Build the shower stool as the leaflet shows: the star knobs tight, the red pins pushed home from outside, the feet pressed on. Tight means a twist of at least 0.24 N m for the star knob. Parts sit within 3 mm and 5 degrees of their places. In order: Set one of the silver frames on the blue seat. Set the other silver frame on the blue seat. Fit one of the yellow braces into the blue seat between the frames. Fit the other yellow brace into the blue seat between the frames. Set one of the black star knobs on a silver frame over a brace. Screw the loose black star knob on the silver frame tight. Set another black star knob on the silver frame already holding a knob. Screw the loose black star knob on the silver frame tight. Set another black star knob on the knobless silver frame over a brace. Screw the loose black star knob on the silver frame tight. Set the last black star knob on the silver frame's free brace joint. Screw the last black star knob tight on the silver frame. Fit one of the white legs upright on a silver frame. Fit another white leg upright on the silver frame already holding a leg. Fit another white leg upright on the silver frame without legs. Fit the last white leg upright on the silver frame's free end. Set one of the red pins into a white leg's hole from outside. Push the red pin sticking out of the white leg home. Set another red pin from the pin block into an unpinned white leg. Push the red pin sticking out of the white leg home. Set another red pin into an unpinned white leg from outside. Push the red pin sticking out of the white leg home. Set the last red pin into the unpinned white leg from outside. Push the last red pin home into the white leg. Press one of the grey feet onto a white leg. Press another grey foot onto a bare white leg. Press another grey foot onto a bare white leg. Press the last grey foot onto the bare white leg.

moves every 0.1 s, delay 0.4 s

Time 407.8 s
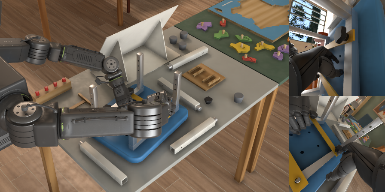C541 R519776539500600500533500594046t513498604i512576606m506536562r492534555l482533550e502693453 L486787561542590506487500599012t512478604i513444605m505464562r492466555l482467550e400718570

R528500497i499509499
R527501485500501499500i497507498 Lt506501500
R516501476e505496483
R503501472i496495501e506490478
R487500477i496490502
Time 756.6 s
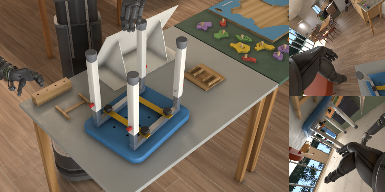C541 R393752553536502407590474534081t513491604i518585606m504587606r490586603l476582589e316696607 L492653513501600499538501592060t513497604i517425606m503424605r490424602l476422591e521636602

hold
hold
hold
hold
hold
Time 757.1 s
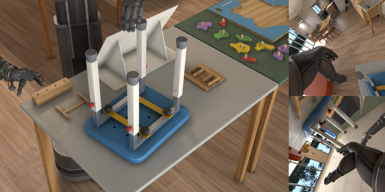C541 R393752553536502407590474534081t513490603i518585605m503590605r490590602l477588586e316696607 L492653513501600499538501592060t513497604i517425606m503424605r490424602l476422591e521636602

hold
hold
hold
hold
hold
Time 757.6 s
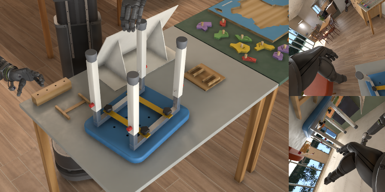C541 R393752553536502407590474534081t513490603i518585605m503590605r490590602l477588586e316696607 L492653513501600499538501592060t513497604i517425606m503424605r490424602l476422591e521636602

done
